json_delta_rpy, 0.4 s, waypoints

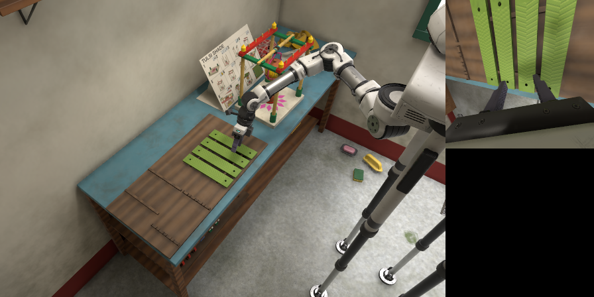R 737 140 98, 4 36 -93, 19 -92 -35, 54. Base. Camera 229 929 1189, 38 -52 -76, -81 -59 -1

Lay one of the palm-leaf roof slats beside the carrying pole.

{"arm": {"position": {"x": 41.0, "y": -56.0, "z": -22.7}, "rotation": {"roll": -19.8, "pitch": -5.6, "yaw": -11.7}}, "base": {"forward": 0.1, "left": 0.1, "turn_left": 0.0}}
